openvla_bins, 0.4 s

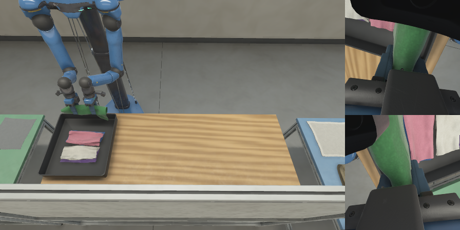R -666 -29 1304, 0 76 65, -4 65 -76, 32. L -540 -29 1305, -1 76 64, 4 -64 76, 32. Base. Camera 1278, 1 -54 -84

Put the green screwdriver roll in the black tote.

128 128 128 128 128 128 62 128 128 128 128 128 128 62 124 115 128
